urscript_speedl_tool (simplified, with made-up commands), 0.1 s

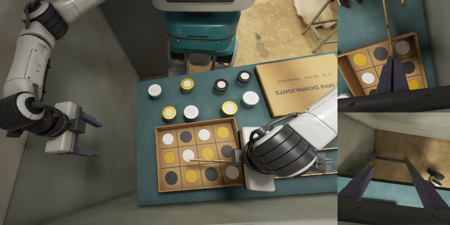R -324 486 113, 0 100 0, -8 0 100, 90. L 137 520 35, 1 100 1, -5 1 -100, 2. Base. Camera 1425, -13 92 37, 99 14 0

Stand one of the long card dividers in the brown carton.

right: speedl(in_tool([0.000, 0.000, 0.000, 0.00, 0.00, 0.00]), a=5)
right: rq_move(76)
left: speedl(in_tool([-0.245, 0.017, 0.010, -0.01, -0.01, 0.13]), a=5)
left: rq_move(255)
set_base([0.000, 0.000, 0.00])
